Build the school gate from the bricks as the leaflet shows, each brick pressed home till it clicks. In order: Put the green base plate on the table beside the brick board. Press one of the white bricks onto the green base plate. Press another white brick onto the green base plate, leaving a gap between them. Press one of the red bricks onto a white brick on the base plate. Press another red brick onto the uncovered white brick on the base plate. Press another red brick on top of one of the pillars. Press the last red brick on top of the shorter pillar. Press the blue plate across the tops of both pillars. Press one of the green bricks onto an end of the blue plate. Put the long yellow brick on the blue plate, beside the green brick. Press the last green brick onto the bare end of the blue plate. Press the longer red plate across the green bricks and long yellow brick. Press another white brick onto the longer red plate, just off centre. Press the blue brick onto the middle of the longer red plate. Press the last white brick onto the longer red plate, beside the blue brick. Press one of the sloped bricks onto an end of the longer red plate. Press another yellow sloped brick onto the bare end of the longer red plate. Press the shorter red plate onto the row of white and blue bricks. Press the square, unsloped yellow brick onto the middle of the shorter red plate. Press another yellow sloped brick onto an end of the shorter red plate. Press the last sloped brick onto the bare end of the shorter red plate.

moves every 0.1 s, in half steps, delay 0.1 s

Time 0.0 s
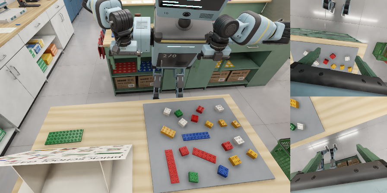C548 R479604392501600500400501501110e436551457 L581610393500600500600500499110e654569411

hold
B501499499
B503495495
B505490489
B508486484
B510481479
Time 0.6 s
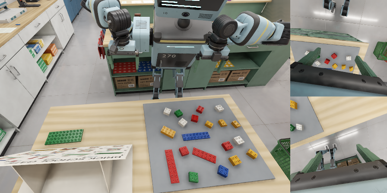C548 R474604393500600500400500503110e432551459 L576610391500600500600500497110e648569407

B512477475
B514473470
B517470467
B518467464
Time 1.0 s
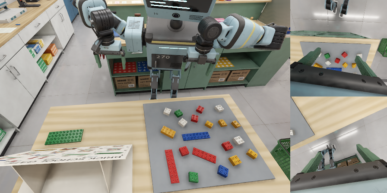C548 R455604395500600500401500511110e417551464 L556610385500600500599500489110e628569393

B518465462
B519463460
B520462458
B520462458
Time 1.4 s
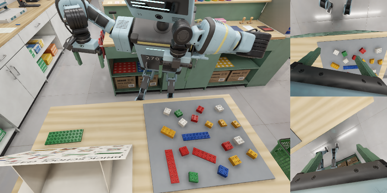C548 R428604400501600500403500523110e397551474 L527610378500600500597500477110e598569378

B519463459
B519463460
B519464461
B518466463
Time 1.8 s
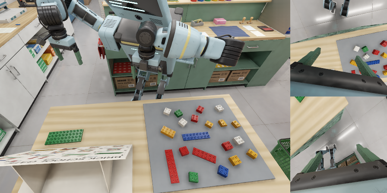C548 R400604409501600500406501535110e379551486 L495610375500600500594500465110e566569366

B516470466
B514473470
B512477474
B511481478
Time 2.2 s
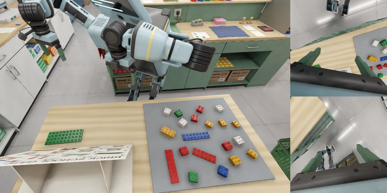C548 R378605419501600500410501544110e366551497 L470610376500600500590500456110e542569360

B509485483
B506489488
B503494494
hold
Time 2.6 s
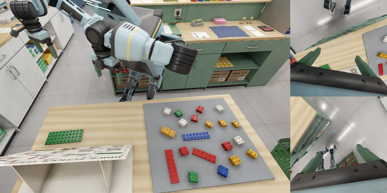C548 R368605424501600500412501548110e361551502 L458611377500600500588500452110e531569358

hold
hold
hold
hold
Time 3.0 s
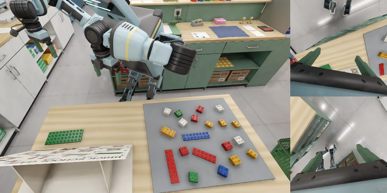C548 R369604424501600500412500548110e361551502 L458610377500600500588500452110e531569358

L496502495500492500466
L494506490500482500500
L486514482500472500500
L479518474500466500500
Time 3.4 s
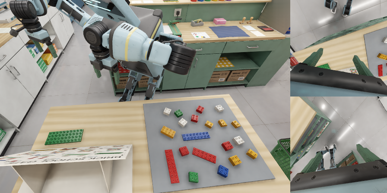C548 R368604425501600500412500548110e361551502 L457611375500600500592500460081e530570358

L475520471500462500500
L475520469500462500500
L475522469500462500500
L475522469500462500500e486500502
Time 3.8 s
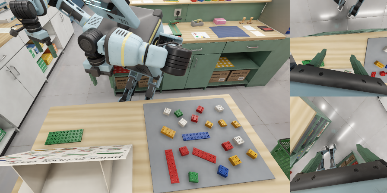C548 R368604425501600500412500548110e361551502 L452616369500600501599500487076e526571358

L475520469498462501500
L475520469498462501500
L475522469501462502500
L476522467501462502500
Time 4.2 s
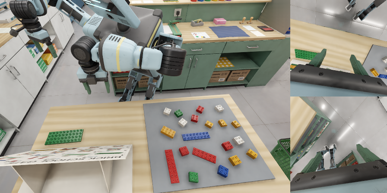C548 R368604425501600500412500548110e361551502 L446621362500600500599500516076e522572358

L476520469498462501500
L475522469498462501500
L475522469500462500500
L475522469500462500500
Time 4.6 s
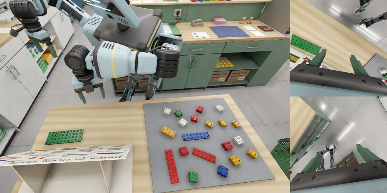C548 R368604425501600500412500548110e361551502 L441626355500600500590500544076e517574358

L475520469500460500500
L475522469500462500500
L475520469498462501500e473504507
L475520469498462501500
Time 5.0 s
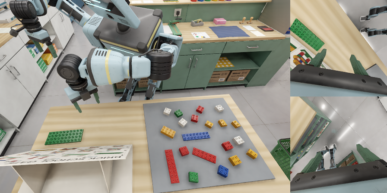C548 R368604425501600500412500548110e361551502 L436630348500600501573499568076e511576359

L475520469500462500500
L475522469500462500500
L475522469498462501500
L475522469499462503500
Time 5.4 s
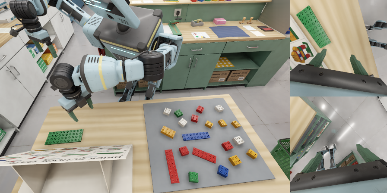C548 R368604424501600500412500548110e361551502 L431635341500600500550500586076e504579360

L476522469501462502500
L474522467500462500500
L474520467500462500500
L475522471500462500500
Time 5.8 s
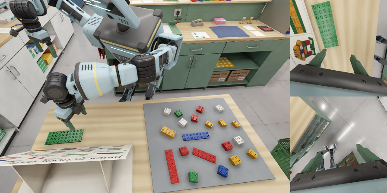C548 R368604424501600500412500548110e361551502 L425640334500600500523500597076e496584363

L477520470498462501500
L479520474498464501500
L484514481500470500500
L488508487500478500500
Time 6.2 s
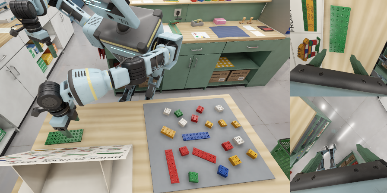C548 R368604425501600500412500548110e361551502 L421644329500600500496500600076e487590367

L495502493
hold
L502500499500500500500
L500500500
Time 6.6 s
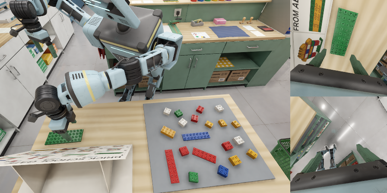C548 R368604425501600500412500548110e361551502 L420644327500600500489500599076e485590368

hold
L500504500
L507518501
L512534502
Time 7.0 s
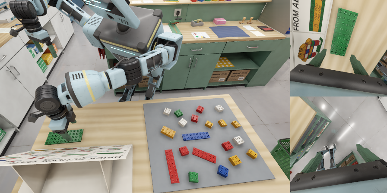C548 R368604425501600500412501548110e361551502 L420645327500600500489500599076e487591367

L509544501
L502544499
L498536501
L498528501
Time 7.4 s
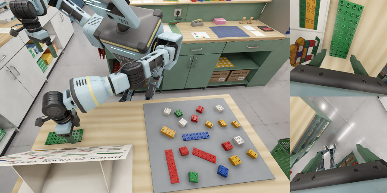C548 R368604425501600500412501548110e361551502 L421654328500600500489500599076e488595365

L500518500
L502510499
hold
hold
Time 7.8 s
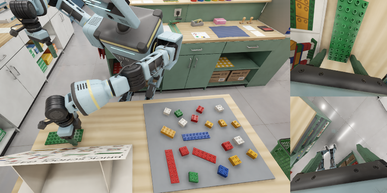C548 R368604425501600500412501548110e361551502 L421658328500600500489500599076e489596365

L500500500500500500460
L500500500500500500460
L500500500500500500460
L500500500500500500460
L500500500500500500490
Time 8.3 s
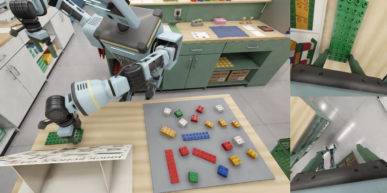C548 R368604425501600500412501548110e361551502 L421658328500600500489500599062e489596365

L500494500500500500490
L501486502500500500490
L508476503
L516472508
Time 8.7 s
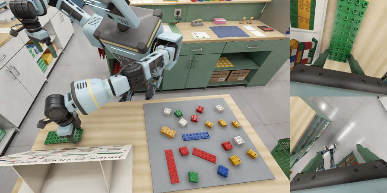C548 R368605425501600500412501548110e361551502 L422655328500600500489500599062e490594364

L529478514
L538490519e551466477
L543498521e556470477
L544498523
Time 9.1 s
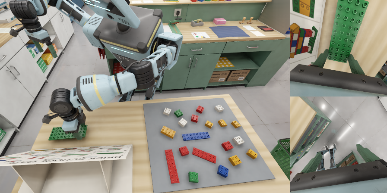C548 R368604425501600500412501548110e361550502 L429652332500600500489500599062e501587360

L544500523
L541498522500498500500
L541500522500490500500
L541498520502482499500
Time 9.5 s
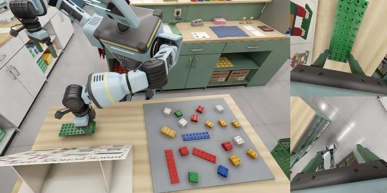C548 R368604425501600500412501548110e361551502 L439652337500600499486501599062e512584356

L542498519502474499500
L543500521500468500500
L541498522500464500500
L541498522502462499500
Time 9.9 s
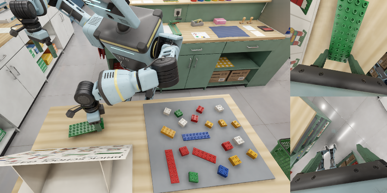C548 R368604425501600500412501548110e361551502 L448652342500600500463500593062e522581355

L541500522502462499500
L543500521499464498500
L542500519499464498500
L541500522500464500500
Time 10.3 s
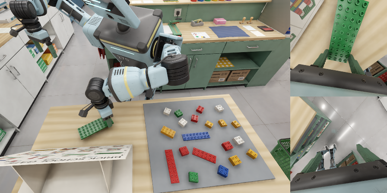C548 R368604425501600500412501548110e361551502 L457651347500600499439501579062e531578355

L543500521500462500500e539482506
L543498521500462500500
L541500522502464499500
L541500522502464499500e544502502
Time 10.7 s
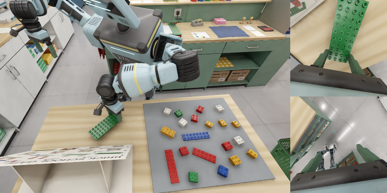C548 R368604425501600500412501548110e361551502 L466651352500600500419500559062e540575356

L543500521500464500500e543512500
L543500521500464500500e544510502
L541500522500462500500e543506504
L541500522500462500500e542518502
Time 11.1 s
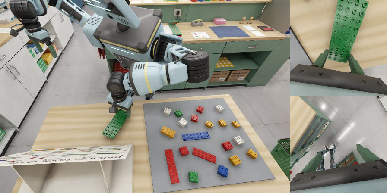C548 R368604425501600500412501548110e361551502 L475651357500600500406500534062e550577357

L541500522500464500500e545518503
L541504520500464500500
L535510516500464500500
L527518513502464499500
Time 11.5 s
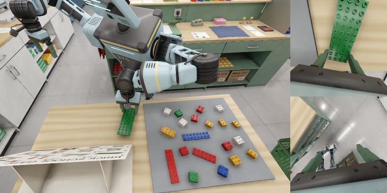C548 R368604425501600500412501548110e361551502 L484652361500600500400500507062e558579358

L514520507502470499500
L505518502500480500500
L500514500500490500500
L500512500
